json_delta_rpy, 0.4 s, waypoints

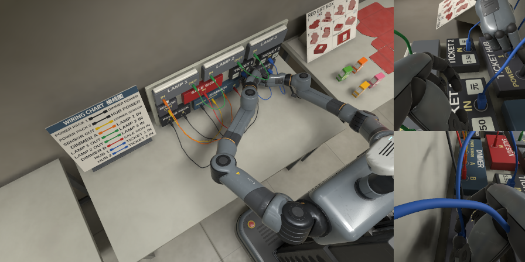R 727 -272 40, 84 1 -54, 15 96 24, 0, tips 16 32 108, 24 51 106, 6 44 67, -13 41 60. L 716 -125 189, 83 -8 -55, -5 97 -22, 15, tips 18 -25 108, 26 -68 109, 6 -44 75, -13 -40 67. Base. Camera 156 520 1279, 36 -23 -90, -54 -84 0

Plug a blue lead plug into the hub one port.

{"right": {"position": {"x": 4.7, "y": 1.7, "z": 1.0}, "rotation": {"roll": 0.1, "pitch": -0.1, "yaw": 0.1}, "thumb": {"thumb_x": 1.1, "thumb_y": 4.0, "thumb_z": -1.1}, "index": {"index_x": 0.0, "index_y": 1.7, "index_z": 2.1}, "middle": {"middle_x": 0.0, "middle_y": -0.4, "middle_z": 4.7}, "ring": {"ring_x": 0.1, "ring_y": -0.5, "ring_z": 4.3}}, "left": {"position": {"x": 1.5, "y": 0.1, "z": -1.4}, "rotation": {"roll": 0.0, "pitch": 0.1, "yaw": 0.0}, "grip": 0.16, "thumb": {"thumb_x": 0.1, "thumb_y": 0.1, "thumb_z": 0.0}, "index": {"index_x": -0.2, "index_y": -0.2, "index_z": -0.1}, "middle": {"middle_x": 0.0, "middle_y": -0.2, "middle_z": 0.1}, "ring": {"ring_x": -0.1, "ring_y": 0.0, "ring_z": 0.1}}, "base": {"forward": 0.1, "left": 0.0, "turn_left": 0.0}}
